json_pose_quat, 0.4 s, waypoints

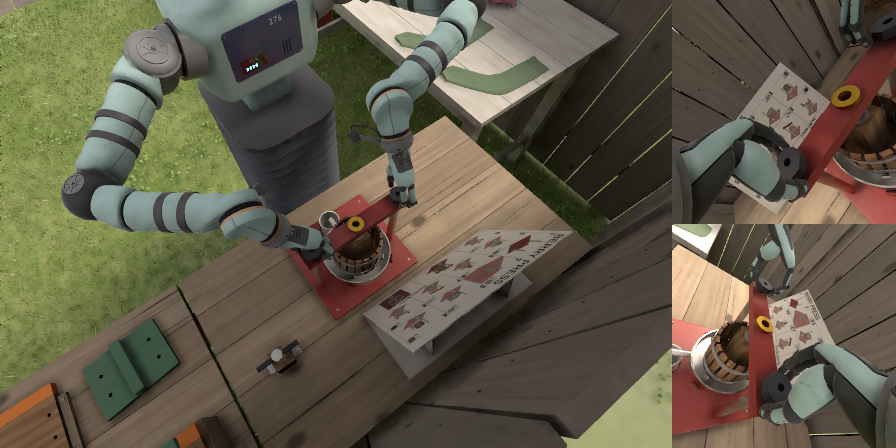R 511 -175 266, -1 -1 -100, 65 76 -1, 44, tips 13 11 105, 18 68 106, 3 68 106. L 510 56 266, -1 0 -100, -98 19 1, 43, tips 14 -12 104, 18 -67 105, 3 -67 105. Base. Camera 789 -261 966, -38 21 -90, 57 82 -5
{"right": {"position": [0.511, -0.175, 0.266], "rotation": [0.002, -0.349, -0.937, 0.004], "gripper": 0.044, "thumb": [0.013, 0.011, 0.105], "index": [0.018, 0.068, 0.106], "middle": [0.003, 0.068, 0.106]}, "left": {"position": [0.510, 0.056, 0.266], "rotation": [0.003, 0.637, -0.771, -0.001], "gripper": 0.043, "thumb": [0.014, -0.012, 0.104], "index": [0.018, -0.067, 0.105], "middle": [0.003, -0.067, 0.105]}, "base": [0.000, 0.000, 0.000]}

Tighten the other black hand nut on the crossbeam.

{"right": {"position": [0.512, -0.175, 0.267], "rotation": [0.002, 0.027, -1.000, 0.000], "gripper": 0.040, "thumb": [0.013, 0.014, 0.105], "index": [0.018, 0.065, 0.106], "middle": [0.004, 0.064, 0.106]}, "left": {"position": [0.512, 0.054, 0.266], "rotation": [-0.001, 0.895, -0.446, 0.002], "gripper": 0.033, "thumb": [0.012, -0.016, 0.104], "index": [0.018, -0.062, 0.105], "middle": [0.003, -0.062, 0.105]}}
